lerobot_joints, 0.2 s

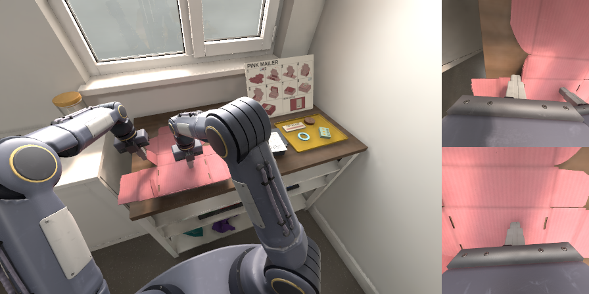R joints -42 49 -29 84 3 59 14, 503 -36 775, 0 0 -100, 7 -100 0, 0. L joints -14 43 -8 70 -7 69 9, 570 140 818, -1 -14 -99, -2 -99 14, 0. Torso joints 342. Base. Head -18 47. Camera 47 -24 1356, 65 -21 -73, -31 -95 0
{"right_j1.pos": -41.6, "right_j2.pos": 48.5, "right_j3.pos": -29.1, "right_j4.pos": 84.0, "right_j5.pos": 3.1, "right_j6.pos": 58.6, "right_j7.pos": 14.4, "right_grip.pos": 0, "left_j1.pos": -13.6, "left_j2.pos": 43.0, "left_j3.pos": -8.3, "left_j4.pos": 70.2, "left_j5.pos": -6.8, "left_j6.pos": 69.2, "left_j7.pos": 9.0, "left_grip.pos": 0, "t1.pos": 342.0, "forward.pos": 0.0, "left.pos": 0.0, "turn_left.pos": 0.0, "pan.pos": -18.0, "tilt.pos": 46.9}

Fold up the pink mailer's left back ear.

{"right_j1.pos": -41.5, "right_j2.pos": 48.4, "right_j3.pos": -29.1, "right_j4.pos": 83.8, "right_j5.pos": 3.0, "right_j6.pos": 58.9, "right_j7.pos": 14.3, "right_grip.pos": 14, "left_j1.pos": -15.2, "left_j2.pos": 42.4, "left_j3.pos": -10.9, "left_j4.pos": 70.4, "left_j5.pos": -10.7, "left_j6.pos": 69.7, "left_j7.pos": 10.4, "left_grip.pos": 0, "t1.pos": 341.3, "forward.pos": 0.0, "left.pos": -0.1, "turn_left.pos": 0.0, "pan.pos": -17.8, "tilt.pos": 46.9}
